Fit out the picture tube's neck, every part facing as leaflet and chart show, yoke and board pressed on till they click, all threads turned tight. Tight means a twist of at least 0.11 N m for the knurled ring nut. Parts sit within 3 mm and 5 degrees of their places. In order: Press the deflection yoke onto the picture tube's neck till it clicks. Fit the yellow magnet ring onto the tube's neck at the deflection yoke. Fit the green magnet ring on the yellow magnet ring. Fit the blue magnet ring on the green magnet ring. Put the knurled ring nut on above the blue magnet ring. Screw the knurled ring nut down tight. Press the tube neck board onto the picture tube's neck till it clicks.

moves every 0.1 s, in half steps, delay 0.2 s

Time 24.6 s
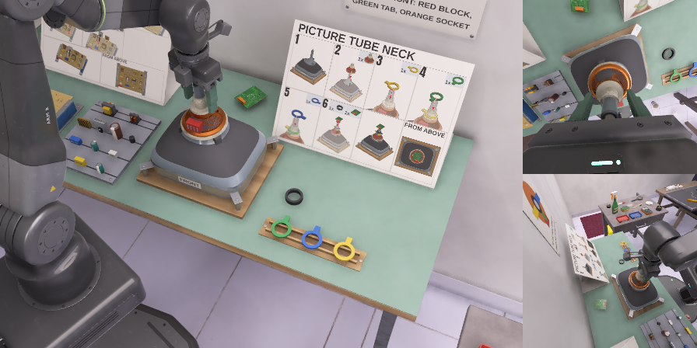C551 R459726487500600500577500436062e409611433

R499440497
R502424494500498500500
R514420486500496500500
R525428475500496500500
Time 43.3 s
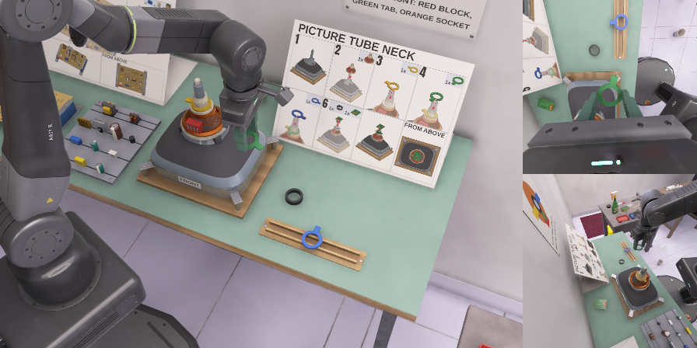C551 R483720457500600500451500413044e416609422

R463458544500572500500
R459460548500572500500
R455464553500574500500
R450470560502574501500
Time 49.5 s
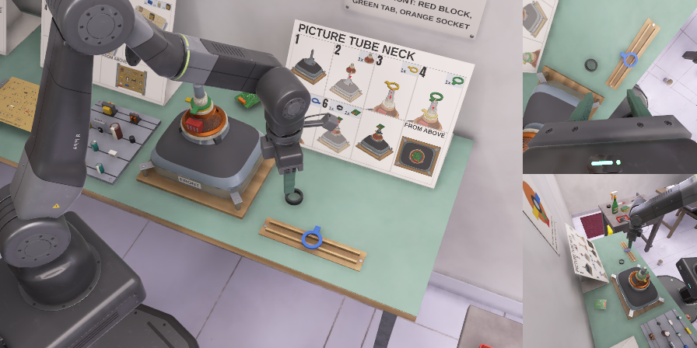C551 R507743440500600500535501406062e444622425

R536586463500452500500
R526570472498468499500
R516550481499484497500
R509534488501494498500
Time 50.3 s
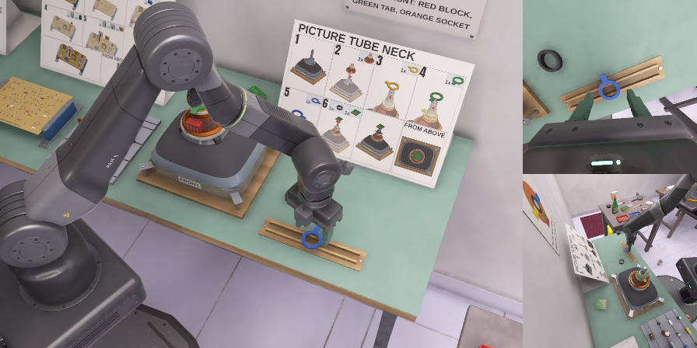C551 R519769428500600500573501432062e463636425

hold
hold
R497498501
R497498503
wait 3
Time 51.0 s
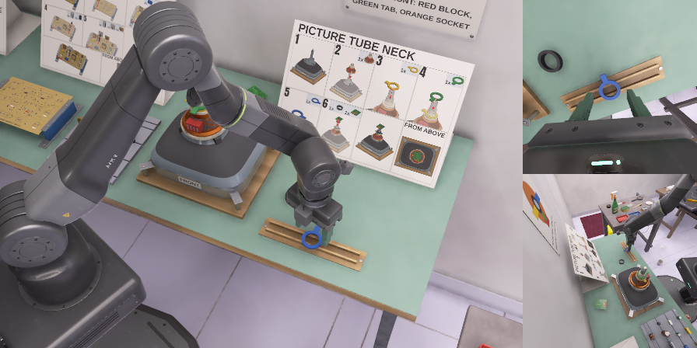C551 R518769429500600500573500432062e463636426

R496512499
R496528499
R496530499
R498522499
R496512499
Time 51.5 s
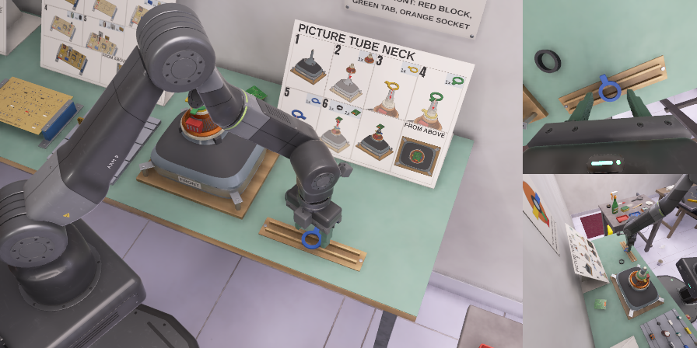C551 R518773428500600500573500432062e465639426

hold
hold
R497498501498500499460
R497498501498500499460
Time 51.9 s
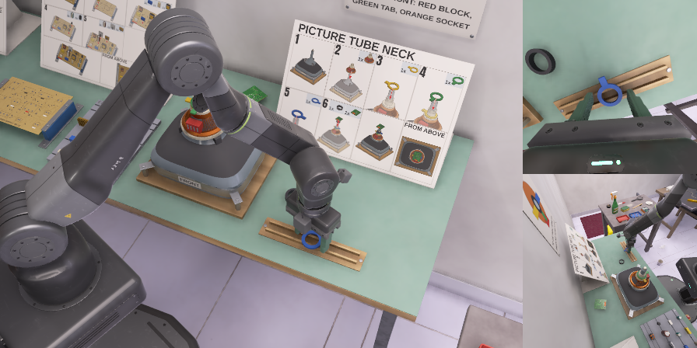C551 R518775428500600500573500432062e466640427

R497498501500500500460
hold
R500498500500500500460
R498498499500500500490
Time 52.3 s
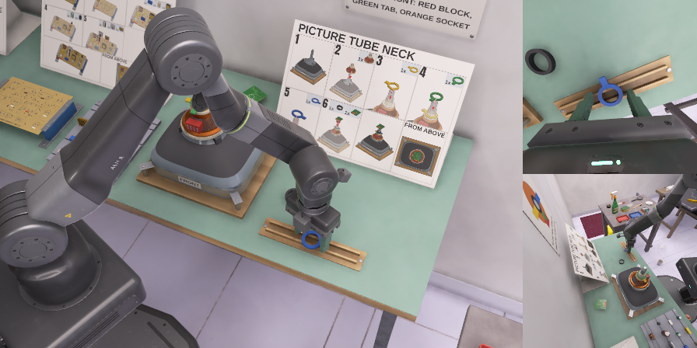C551 R518775428500600500573500432044e466640427

R498498499500500500490
R498498499501500498490
hold
R497498501500500500500
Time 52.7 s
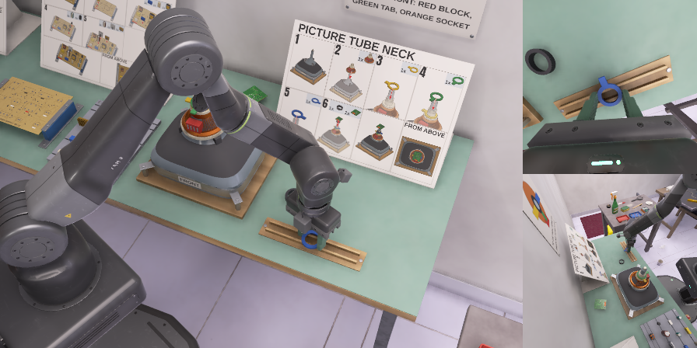C551 R518775428500600500573500432044e466640427

hold
hold
hold
R498482499
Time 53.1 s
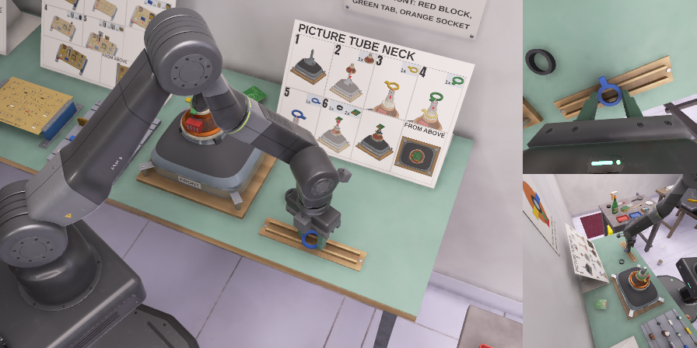C551 R518775428500600500573500432044e466640427

R495462502500502500500
R488440508500510500500
R480426518500520500500
R466414532500530500500
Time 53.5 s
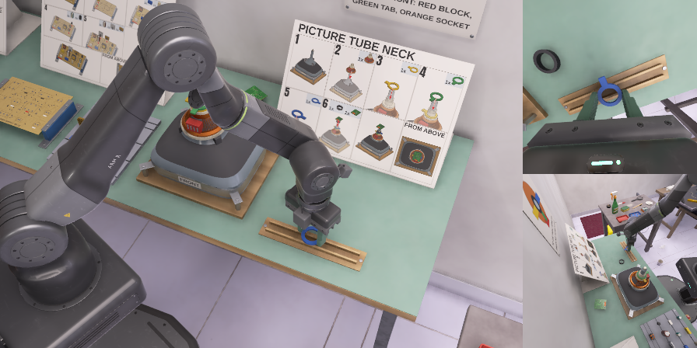C551 R517768429500600500571500430044e462635426

R455408544500540500500
R447404552500548500500
R443404553500552500500
R441406556499556502500
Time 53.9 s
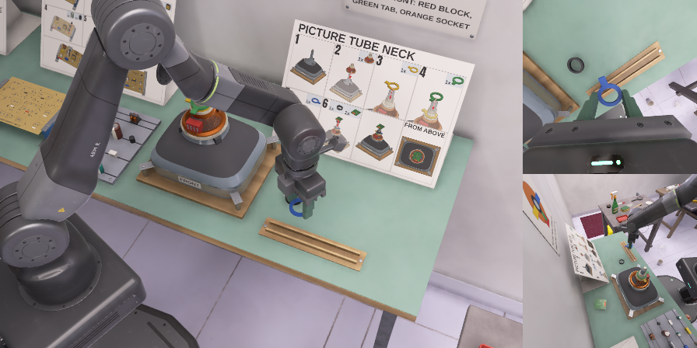C551 R509749438501600500548500412044e445623426

R440410558501558503500
R439414562502560501500
R435416562500562500500
R431422565500560500500
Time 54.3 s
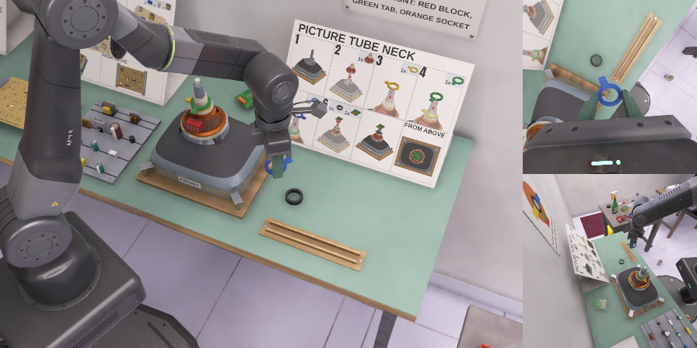C551 R496729451500600500506500400044e427613425

R430428569502558501500
R426434572502556501500
R425442576501554503500
R422454577501548503500
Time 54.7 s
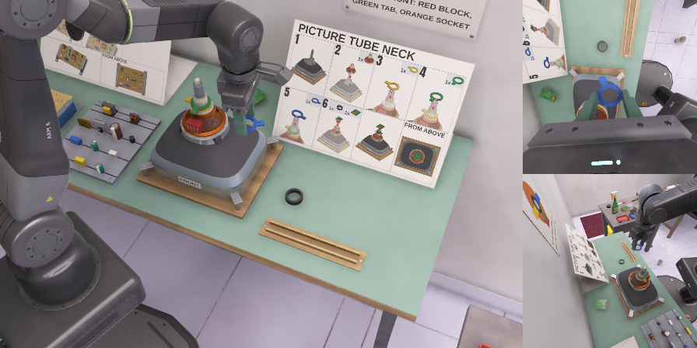C551 R480713465501600500463500407044e413608422

R425466576500542500500
R432480568500530500500
R444490555502520501500
R461496538502510501500
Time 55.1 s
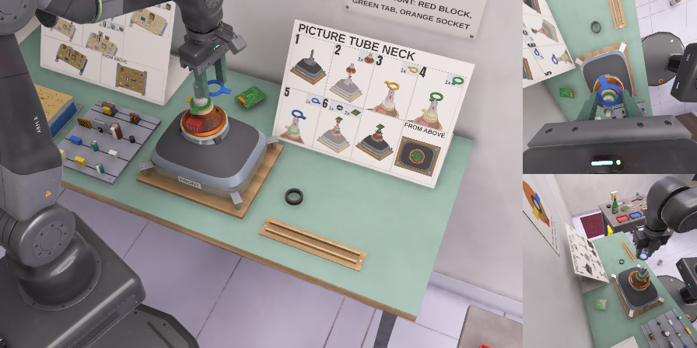C551 R464705481501600499436500423044e405607423

R475498525
R487500512
hold
R500500500
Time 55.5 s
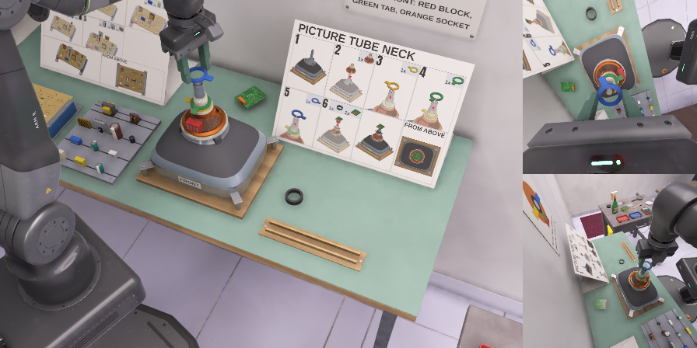C551 R458705487500600500433500426044e404607424

hold
hold
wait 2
R501500496
hold
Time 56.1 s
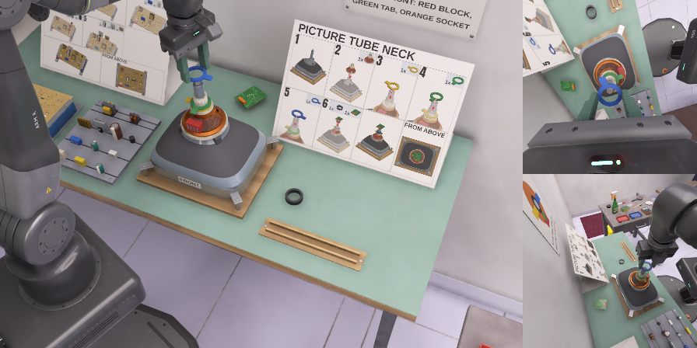C551 R458705488500600500433500426044e404607424

hold
hold
R499510497500502500500
R499524497
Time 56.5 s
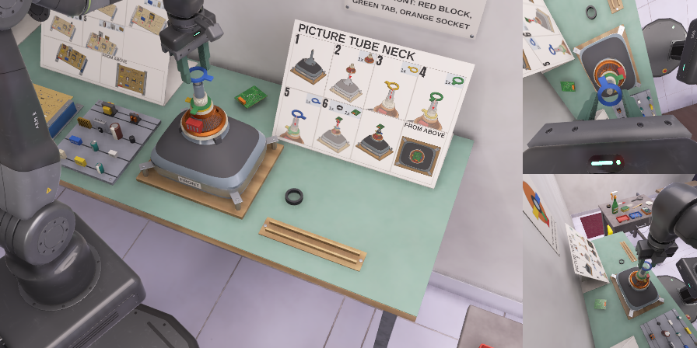C551 R459705487500600500433500426044e404607424

R498534499
R498540499
R499542497
R499542497
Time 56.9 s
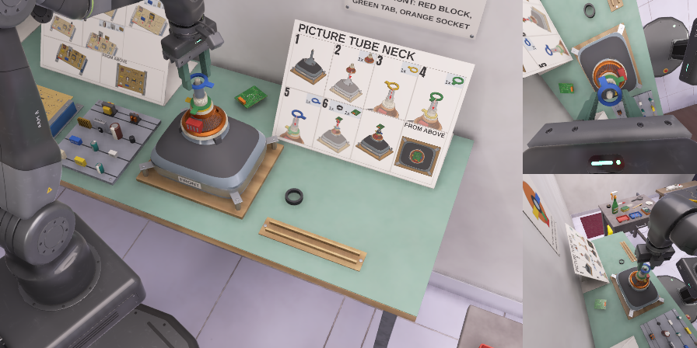C551 R458712487500600500432500426044e405608427

R501542498
R500538500
R499530497
R499520497
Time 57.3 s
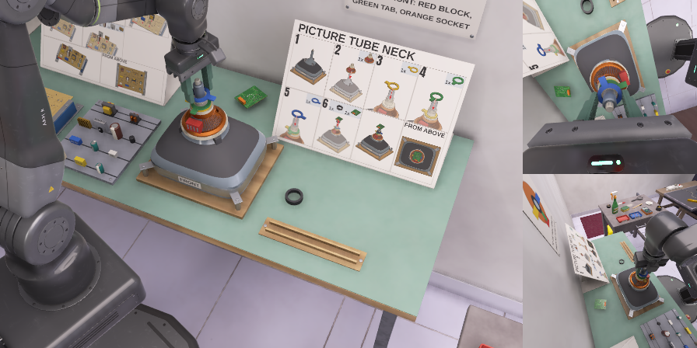C551 R459722487500600500432500426044e408610431

hold
R498502499500502500500
hold
hold
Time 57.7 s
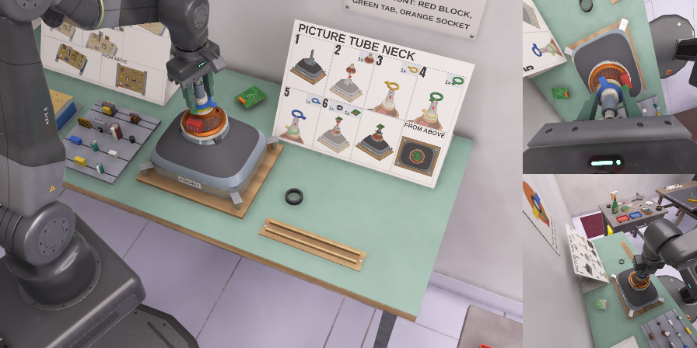C551 R459724487500600500432500427044e409610433

R499498497500500500518
hold
hold
hold
hold
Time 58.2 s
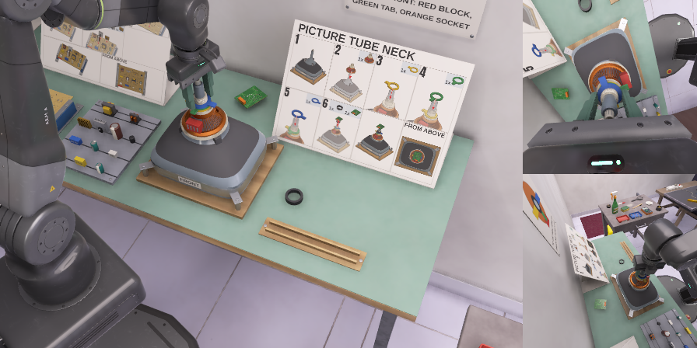C551 R458724487500600500432500427061e409610432

hold
R501484498
R501464498500496500500
R501444498502484501500
R503432497500470500496
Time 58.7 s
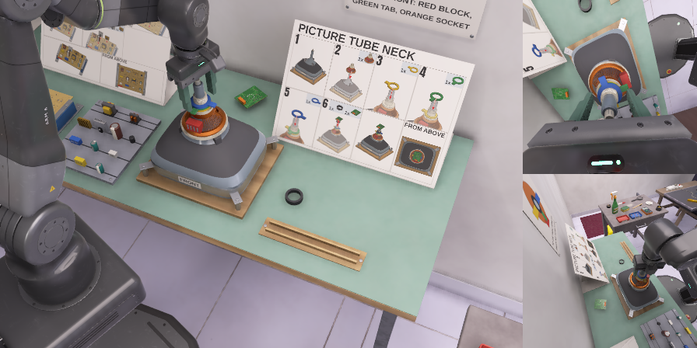C551 R459722487500600499432500427062e408610431

R514434491500464500500
R526448482500462500500
R542476476500458500500
R553504469500452500500
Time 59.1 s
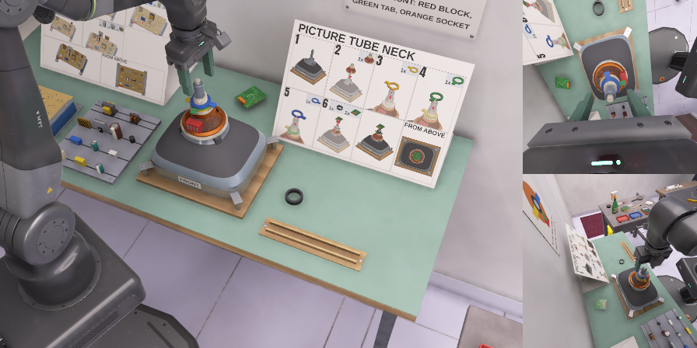C551 R461709486500600500450500414058e405608425

R561526466500444500500
R564540463500436500500
R564550463498432499500
R561552466499430497500
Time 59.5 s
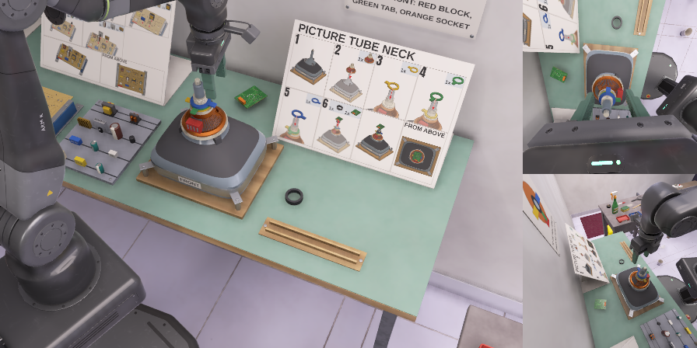C551 R473711480500600500487500401058e412609427

R554552467501430498500
R551554469500430500500
R548558472500430500500
R547562473501430498500
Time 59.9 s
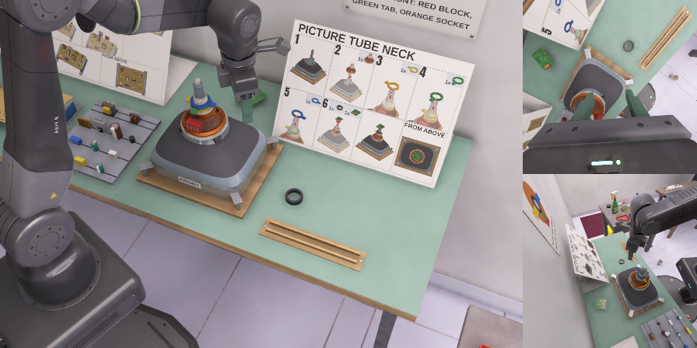C551 R486722472500600500538500408058e422613431

R543566474501430498500
R540570475498430499500
R539574477498430499500
R539580477501430498500
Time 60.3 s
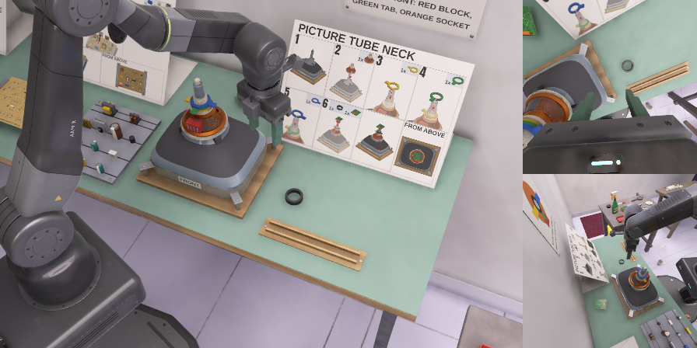C551 R496737467500600500580500440058e434620436

R537586476501432498500
R534588479501438498500
R527580485500452500500
R520568488500466500500
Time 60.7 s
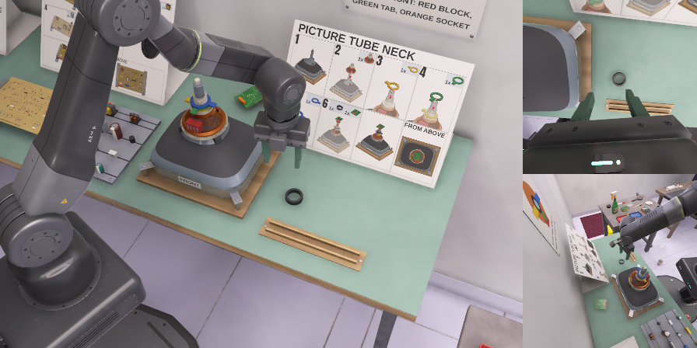C551 R505755462500600500599500487058e448630440

R512548492501482498500
R507530494
R501514496
hold
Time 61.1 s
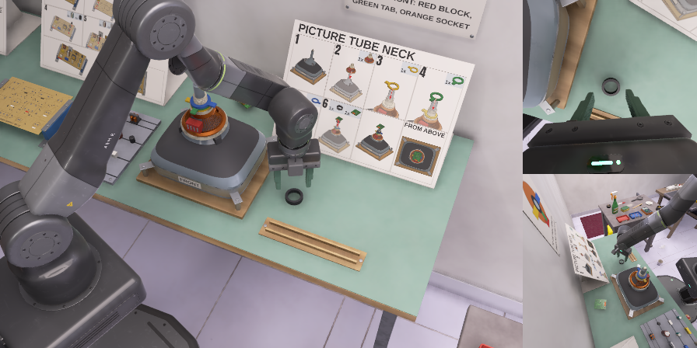C551 R509769460500600500600500509058e455637443

hold
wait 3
R497496501
hold
hold
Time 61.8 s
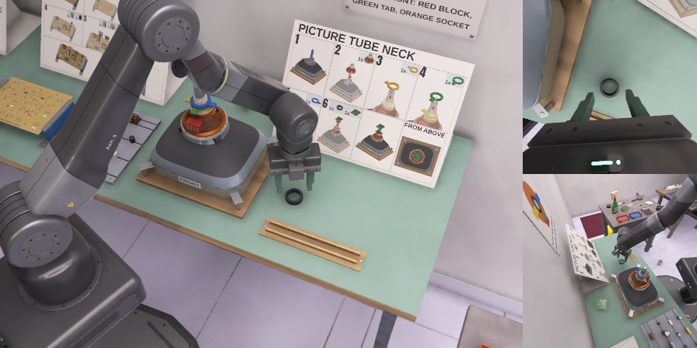C551 R509770460500600500600500508058e455638443

hold
R498510499
R498520499
R498528499
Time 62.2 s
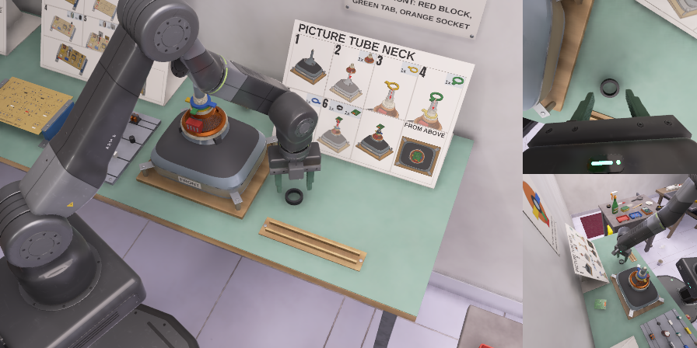C551 R509771460500600500600500508058e456638443

R498530499
R498526499
R497516501
hold
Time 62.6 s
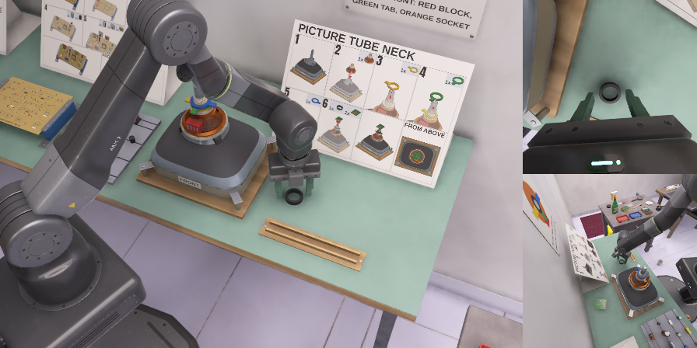C551 R509777460500600500600500508058e458642445

R498500499
R500498500500500500460
R498498499500500500460
R498500499500500500460
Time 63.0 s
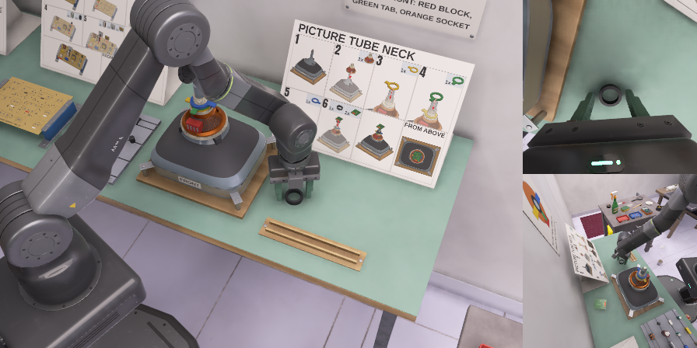C551 R509778460500600500600500508058e459643446

hold
R498498499500500500460
R498498499500500500490
R498498499500500500490
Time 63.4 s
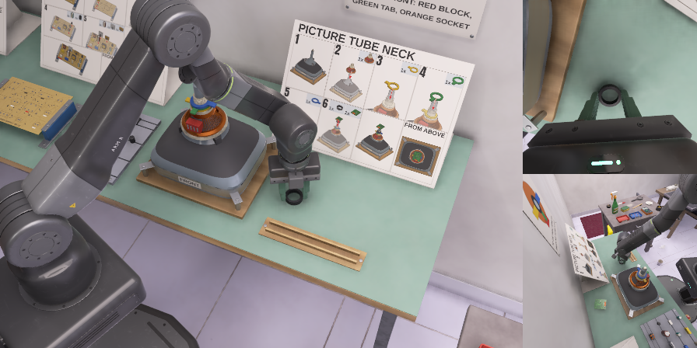C551 R509778460500600500600500508040e459643446

R498498499500500500490
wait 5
R498482499
R497462501500496500500
R493440502500482500500
R487424506500464500500
R476406512500446500500
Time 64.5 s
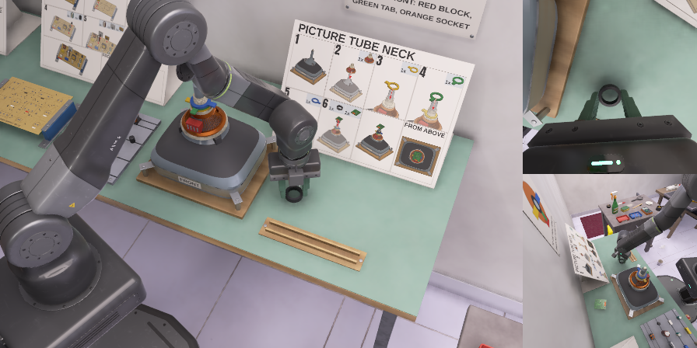C551 R509772460500600500599500511040e455638444

R467392517500432500500
R462386519500418500500
R457388522500410500500
R454392525500406500500
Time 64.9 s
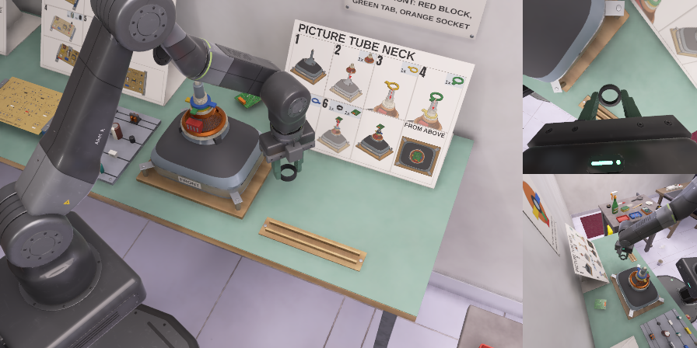C551 R504751463500600500585500553040e441625438

R448396527499404502500
R443400529499404502500
R437402533500404500500
R430410537500406500500
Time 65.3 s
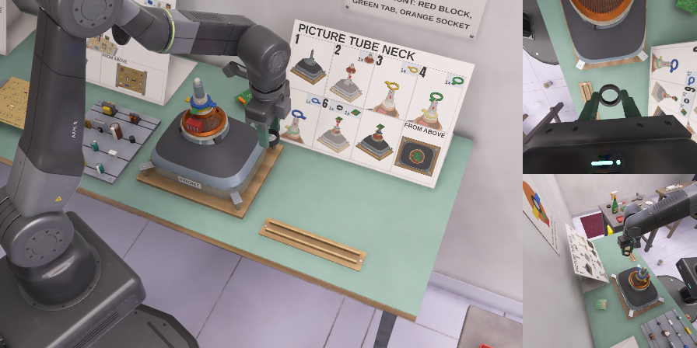C551 R493728469500600500529500596040e425614431

R421420542499410502500
R415436546499420502500
R413450545502430501500
R421470542502446501500
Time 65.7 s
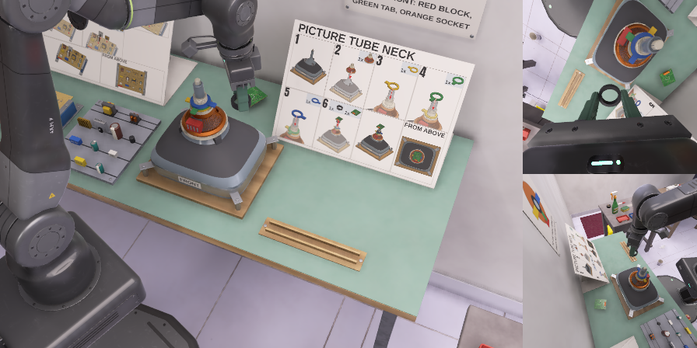C551 R477709477500600499461501592040e411609426

R432486536501464503500
R451498526499482502500
R468502515
R484500507
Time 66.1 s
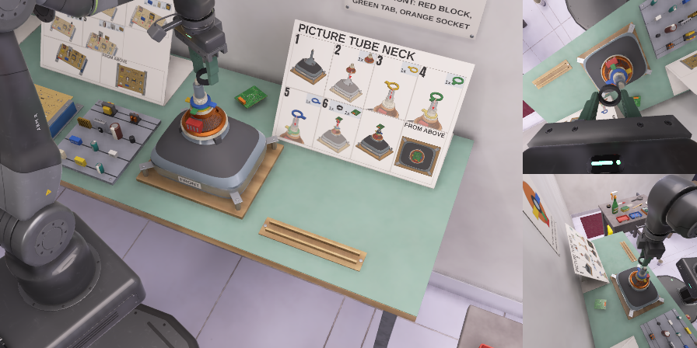C551 R461704486500600500431500573040e404607424

hold
hold
hold
hold
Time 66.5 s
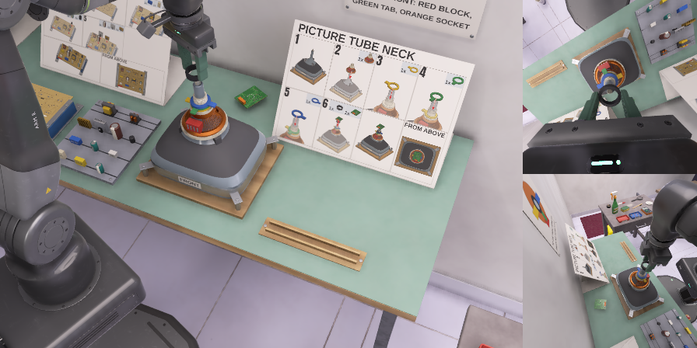C551 R458704487500600500431500572040e404607424

hold
R499500497
hold
R501500498
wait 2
R499514497
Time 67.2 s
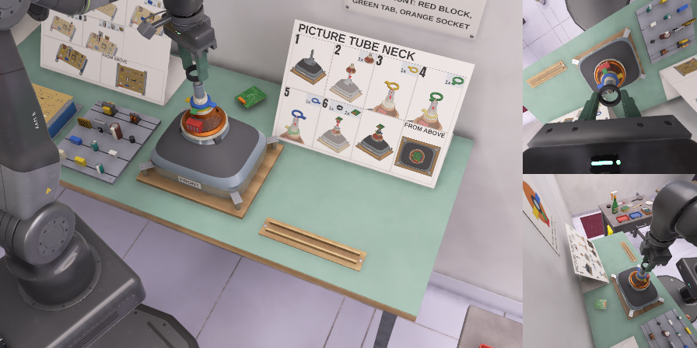C551 R459704487500600500431500572040e404607424

R498528499
R500540500
R499546497
R499548497
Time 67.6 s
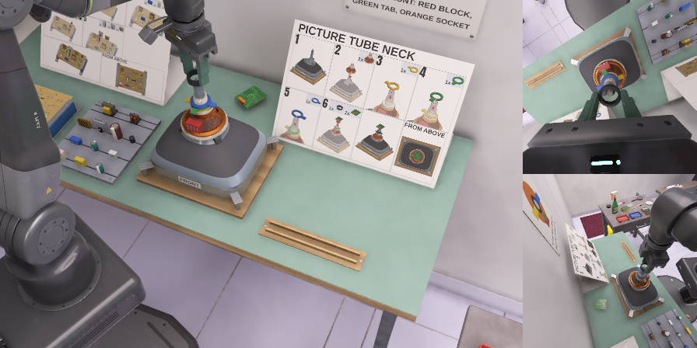C551 R459710487500600500431500572040e405608426

R498544499
R498536499
R499524497
R499512497
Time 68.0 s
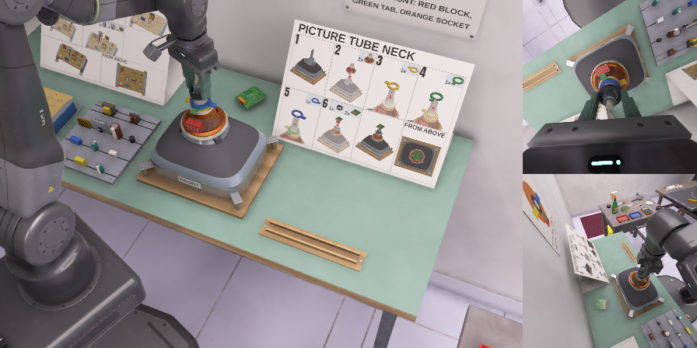C551 R459719487500600500431500572040e407609430

hold
hold
R499502497502546501500
R499502497500592500500
R499502497500608500500
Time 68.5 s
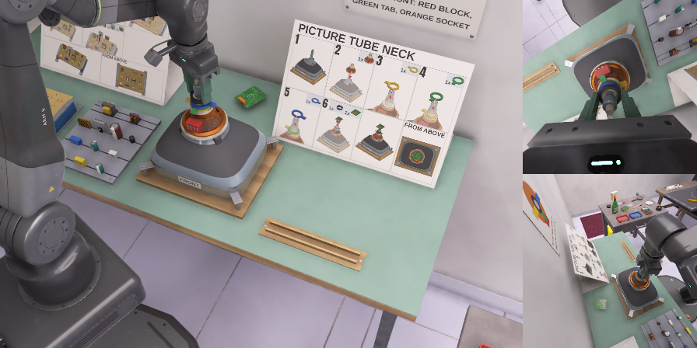C551 R459721487500600500434500575040e408609431

R499502497500610500500
R499502497500610500500
R499502497500610500500
R499500497500610500500
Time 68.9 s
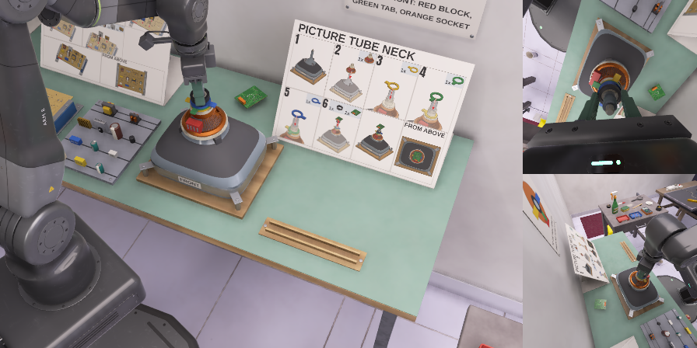C551 R459721487500600500508500600040e408610431

R499500497500610500500
R499500497500610500500
R499500497500610500500
R499500497500608500500
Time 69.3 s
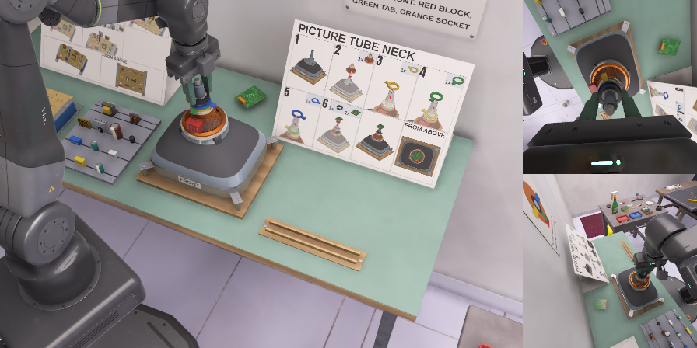C551 R459721487500600500579500562040e408610431

R499500497500608500500
R499500497500608500500
R499500497500608500500
R499500497500610500500
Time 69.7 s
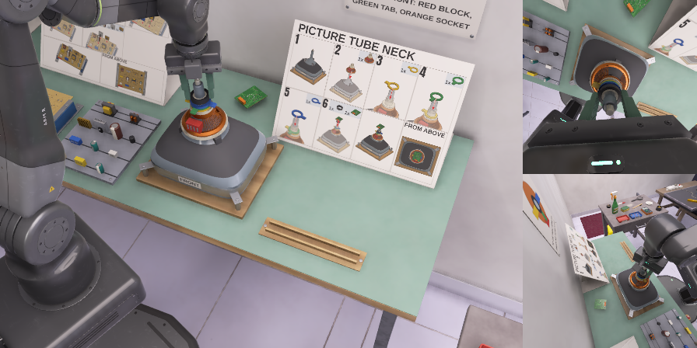C551 R459721487500600500599500485040e408610431

R499500497498610499500
R499500497498608499500
R499500497498608499500
R499500497498608499500
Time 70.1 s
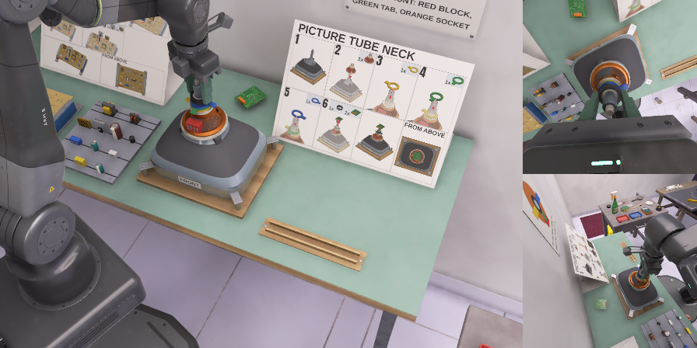C551 R459721487499600500556500417040e408610431

R499500497498608499500
R499500497498608499500
R499500497500608500500
R499498497500610500500
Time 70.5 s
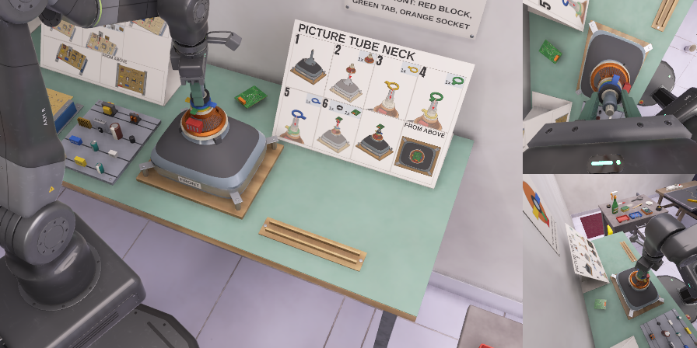C551 R459721487500600500478500402040e408610431

R499498497499610502500
R499498497499608502500
R498498499499608502500
R498498499499608502500
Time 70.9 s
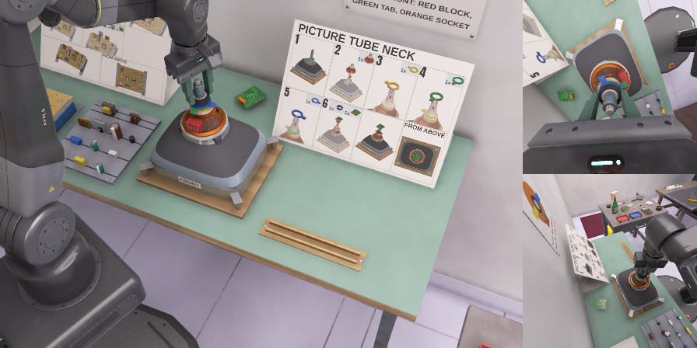C551 R459721487500600500413500450040e408610431

R498498499500602500511
R499498497502564501500
hold
hold
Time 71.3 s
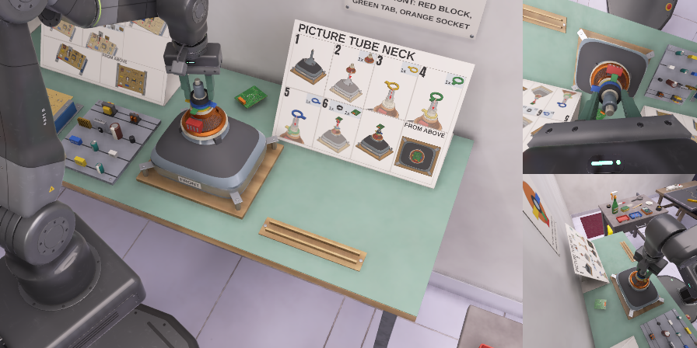C551 R459721487501600500403501523040e408610431

R499498497499500502500
hold
R500500500500500500500
hold
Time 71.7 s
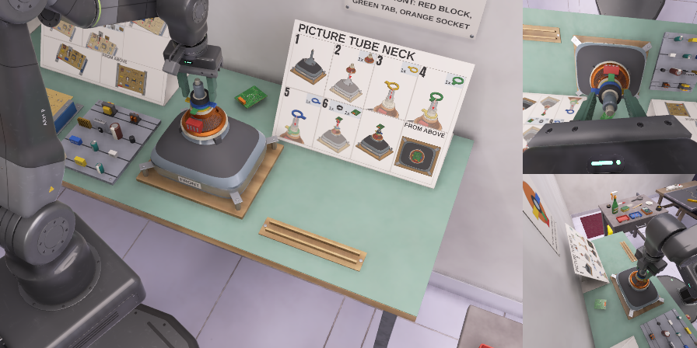C551 R459721487500600500404500527051e408610431

hold
R499498497500450500500
R499498497500402500500
R498498499500384500500
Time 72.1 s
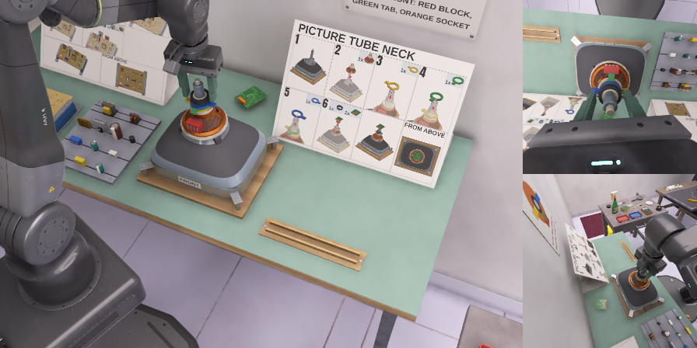C551 R459721487500600500401500512051e408610431

R498500499500382500500
R499500497500382500500
R499500497500382500500
R499498497500382500500
